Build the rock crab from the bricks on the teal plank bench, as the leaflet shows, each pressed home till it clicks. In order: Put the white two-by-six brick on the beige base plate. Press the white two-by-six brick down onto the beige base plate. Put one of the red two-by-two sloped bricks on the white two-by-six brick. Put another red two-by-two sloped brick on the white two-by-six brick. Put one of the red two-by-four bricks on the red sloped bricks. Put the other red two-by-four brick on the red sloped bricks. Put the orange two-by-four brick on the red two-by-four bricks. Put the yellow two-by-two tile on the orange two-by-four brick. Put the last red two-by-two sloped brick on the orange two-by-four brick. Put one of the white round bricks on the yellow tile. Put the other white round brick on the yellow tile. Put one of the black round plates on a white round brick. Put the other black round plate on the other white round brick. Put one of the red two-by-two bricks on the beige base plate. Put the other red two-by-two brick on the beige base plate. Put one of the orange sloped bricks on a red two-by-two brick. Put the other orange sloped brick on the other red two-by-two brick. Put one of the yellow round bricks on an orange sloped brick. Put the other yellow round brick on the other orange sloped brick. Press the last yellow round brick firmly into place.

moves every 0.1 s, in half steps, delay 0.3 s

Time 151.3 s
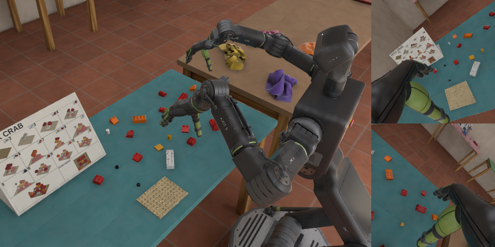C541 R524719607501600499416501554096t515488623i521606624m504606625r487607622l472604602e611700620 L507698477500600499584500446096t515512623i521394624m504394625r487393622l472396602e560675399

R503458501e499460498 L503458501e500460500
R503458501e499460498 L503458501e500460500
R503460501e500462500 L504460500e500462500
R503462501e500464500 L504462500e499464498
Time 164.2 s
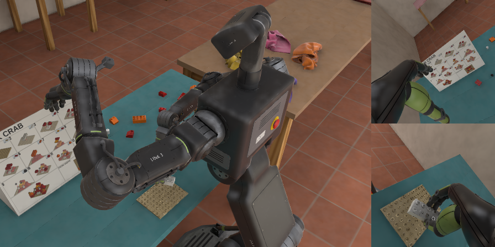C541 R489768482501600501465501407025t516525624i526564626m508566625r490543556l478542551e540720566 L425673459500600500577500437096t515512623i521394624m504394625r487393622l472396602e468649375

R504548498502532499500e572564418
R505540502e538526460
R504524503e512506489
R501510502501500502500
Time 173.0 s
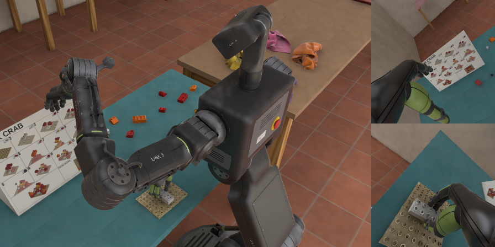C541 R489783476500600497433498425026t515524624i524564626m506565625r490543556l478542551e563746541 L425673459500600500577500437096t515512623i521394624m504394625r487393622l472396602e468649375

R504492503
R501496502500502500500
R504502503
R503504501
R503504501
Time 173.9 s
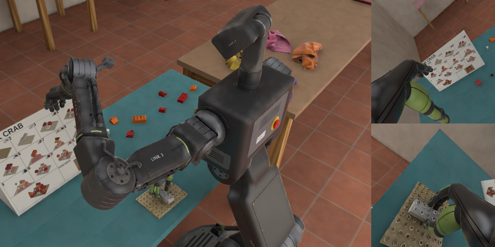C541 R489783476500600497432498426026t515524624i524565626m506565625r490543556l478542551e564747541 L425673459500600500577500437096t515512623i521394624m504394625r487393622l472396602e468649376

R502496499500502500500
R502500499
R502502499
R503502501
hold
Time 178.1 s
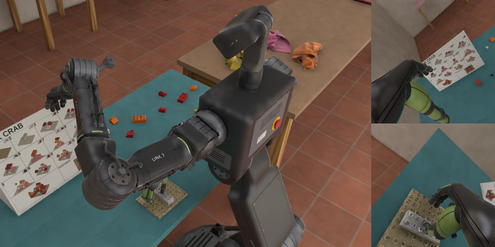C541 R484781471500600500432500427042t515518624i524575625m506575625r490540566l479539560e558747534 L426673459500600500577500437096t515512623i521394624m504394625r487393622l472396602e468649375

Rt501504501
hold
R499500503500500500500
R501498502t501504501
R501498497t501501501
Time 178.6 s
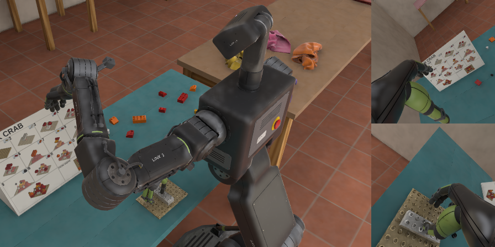C541 R484781471501600501432501427042t515518624i524575625m506575625r490540566l479539560e558747534 L426673459500600500577500437096t515512623i521394624m504394625r487393622l472396602e468649375

Rt500499500
Rt500499500
R503498501
R503494501t500498500
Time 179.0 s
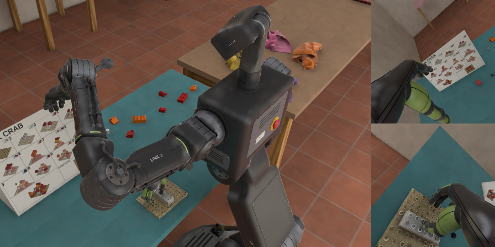C541 R484781470501600501432502427039t515521625i524575625m506575625r490540566l479539560e558747534 L425673459500600500577500437096t515512623i521394624m504394625r487393622l472396602e468649376

R503488501
R503480501
R503476501
R502480499
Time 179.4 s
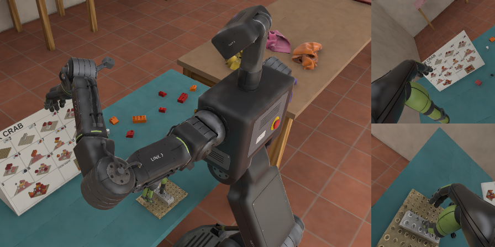C541 R484781470501600501432501427040t515520625i524575625m506575625r490540566l479539560e558747534 L425673459500600500577500437096t515512623i521394624m504394625r487393622l472396602e468649376

R502488499
R501494502
hold
hold
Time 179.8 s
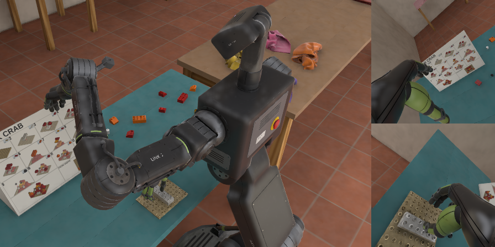C541 R484777470501600501432501427041t515519625i524575625m506575625r490540566l479539560e557746534 L425673459500600500577500437096t515512623i521394624m504394625r487393622l472396602e468649376

hold
Rt500497500i499505501m500495498
Rt500487501i497515502m499481487
Rt500477500i495522501m499473471
Rt500473498i494524498m500475456
Ri494516496m501487467
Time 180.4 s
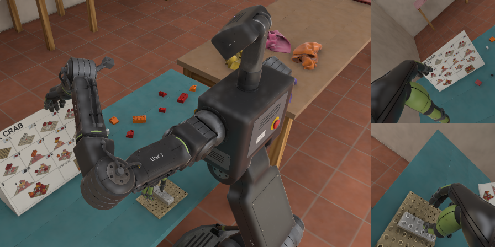C541 R484776471501600501432501427042t515518625i523578626m506572624r490540566l479539560e557746534 L425673459500600500577500437096t515512623i521394624m504394625r487393622l472396602e468649376

Rm501496480
Rt501497499m501500492
hold
hold
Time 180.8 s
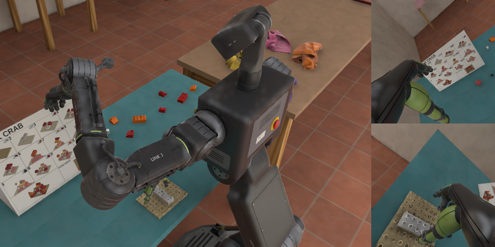C541 R484776471501600501432501427067t514491624i517604625m505544582r490540566l479539560e557746534 L425673459500600500577500437096t515512623i521394624m504394625r487393622l472396602e468649376

hold
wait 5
R506496515t500506501i500498500
R511496535t500517501i500489500
R519494562e521496550
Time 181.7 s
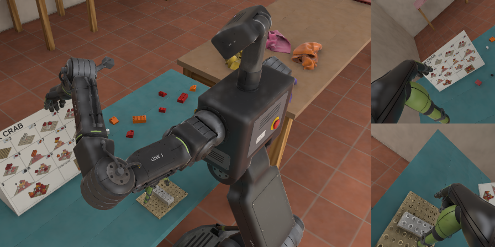C541 R484776471501600501432501427069t515488623i515601625m506544574r490540566l479539560e557746534 L425673459500600500577500437096t515512623i521394624m504394625r487393622l472396602e468649376

R524492586t500513500e532492567
R528490607t500514500i500492499e543486575
R531490617t500508500i500488500e550480580
R533490620t500506500e555474580
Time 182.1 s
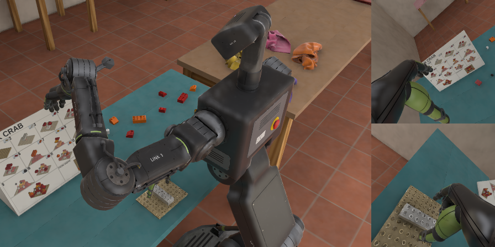C541 R486776478501600501432501427050t515502624i515591626m506544574r490540566l479539560e560746540 L425673459500600500577500437096t515512623i521394624m504394625r487393622l472396602e468649376

R533490620t500503500e556470574
R534490622500506500500t500503500i500498500e562468567
R534490622500516500500t500511499i500490499m500500498r500500498l500500498e566466558
R533490620500532500500t500502500i500496500m499500500r500500499l501500500e575468545
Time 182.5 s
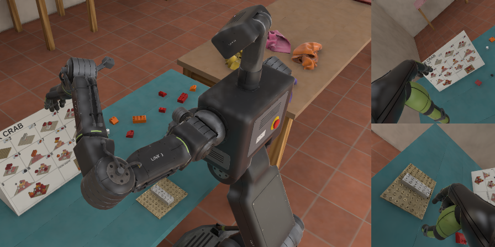C541 R493774503500600501431501427033t515513624i515580625m506544574r490540566l479539560e572742557 L425673459500600500577500437096t515512623i521394624m504394625r487393622l472396602e468649375

R533490620500546500500t500499500i500502500m500500501r500500501e579470531
R533490620500556500500r500500501l500500501e581486503
R532490619500560500500e574510469
R533492620500560500500e560530442
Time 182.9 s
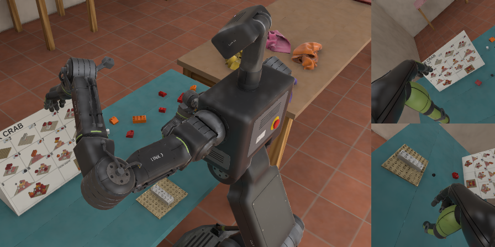C541 R500772530500600500422500437022t515521624i515572625m506543573r490540565l479539559e587735570 L425673459500600500577500437096t515512623i521394624m504394625r487393622l472396602e468649375

R534498618502558499500e537538429
R531506608502550499500e517540428
R525514588502538499500e497538434
R516526553502522499500e487532444
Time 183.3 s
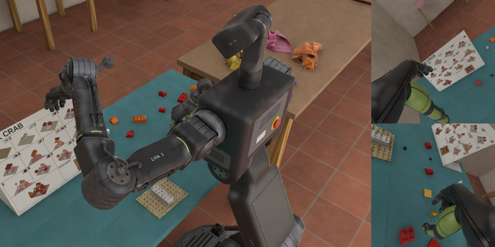C541 R506770556500600499403500475029t515517624i515578625m506544575r490540566l479539560e603735565 L425673459500600500577500437096t515512623i521394624m504394625r487393622l472396602e468649375

R507532521e492520463
R502522504
R502508499
R502502499500500500500
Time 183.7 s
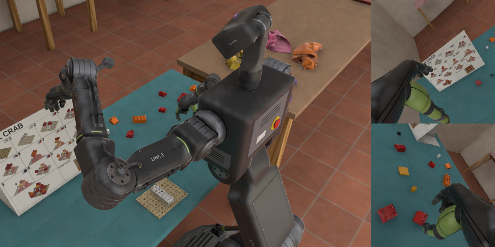C541 R512773575500600499400500504029t515516624i515578625m506544575r490540566l478539560e604743552 L425673459500600500577500437096t515512623i521394624m504394625r487393622l472396602e468649375

hold
hold
hold
R501498497
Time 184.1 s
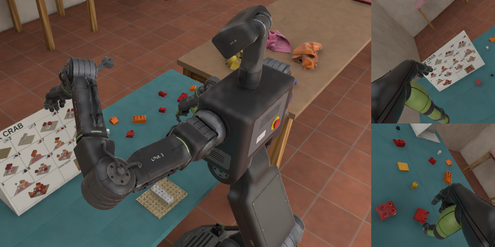C541 R512776575500600500400500505029t515516624i515578625m506544575r490540566l478539560e604744550 L425673459500600500577500437096t515512623i521394624m504394625r487393622l472396602e468649375

hold
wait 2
R501510502
R499522503
R499532503
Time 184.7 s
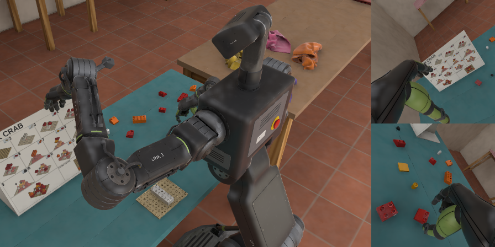C541 R512776575500600500400500505029t515516624i515578625m506544575r490540566l478539560e604744550 L425673459500600500577500437096t515512623i521394624m504394625r487393622l472396602e468649375

R501536502500498500500
R501530502
R501520502
R503510501
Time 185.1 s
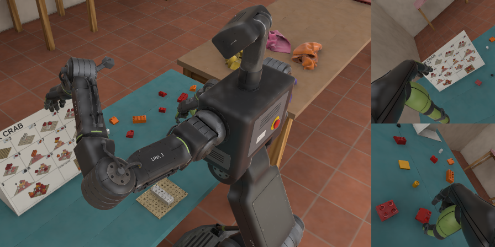C541 R511781575500600500400500505029t515516624i515578625m506544575r490540566l478539560e604744548 L425673459500600500577500437096t515512623i521394624m504394625r487393622l472396602e468649375

hold
hold
hold
hold
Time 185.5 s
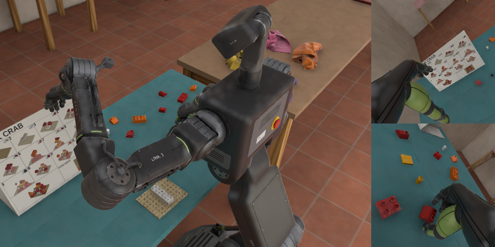C541 R511786576500600500400500504029t515516624i515578625m506544575r490540566l478539560e604745547 L425673459500600500577500437096t515512623i521394624m504394625r487393622l472396602e468649375

Rt500505500i500495500
R501498502501500502500
Rt500505500
Rt500504500i500496500
Rt500503500i500496500
Rt500503500i500496500
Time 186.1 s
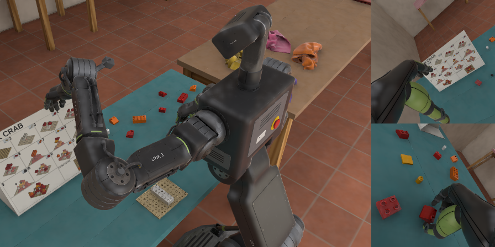C541 R511786576500600500400500504023t515520624i515574625m506544575r490540566l478539560e604745547 L425673459500600500577500437096t515512623i521394624m504394625r487393622l472396602e468649375

Rt500503500i500496500
Rt500503500i500496500
Rt499500500i499500500
Rt500505499i500494499m500500499r500500499
R503496501t501511497i502488497m500500497r500500497l501500497
R503482501t502517496i503483495
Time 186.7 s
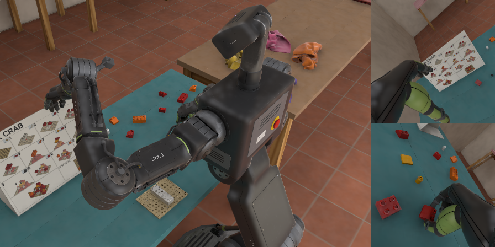C541 R511786576500600500400500504017t515525624i515569626m506544575r490540566l478539560e604745547 L425673459500600500577500437096t515512623i521394624m504394625r487393622l472396602e468649375

R500466496500498500500m500500497r500500497
R498456474500486500500t501517496i501484495m500500497r500500497l501501497
R495456446500472500500m500500497
R490468415500452500500m500500497r500500497
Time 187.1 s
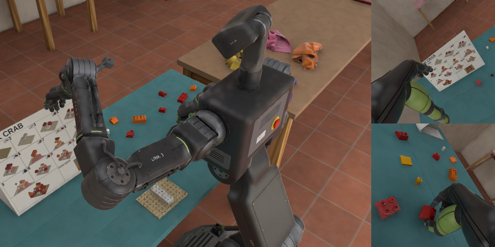C541 R511783576500600500400500504014t515526624i516567625m506544572r490540563l479539557e604745547 L425673459500600500577500437096t515512623i521394624m504394625r487393622l472396602e468649375

R486482395500434500500m500500497r500500497l500500498
R486490395500424500500
R489496400498422501500m500500497r500501497l500500498
R489500404498422501500
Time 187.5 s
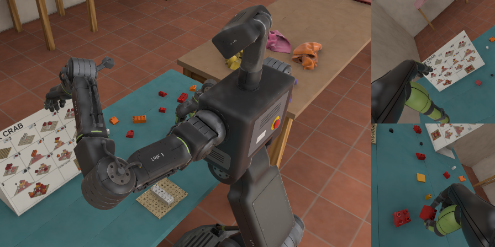C541 R509775558499600501405500469014t515526624i515567625m507544568r490540560l479540554e602744551 L425673459500600500577500437096t515512623i521394624m504394625r487393622l472396602e468649375

R488500407500422500500m500500497l500501499
R488500412500422500500
R489500413498422501500m500501498r499501499l500501499
R488500412498422501500
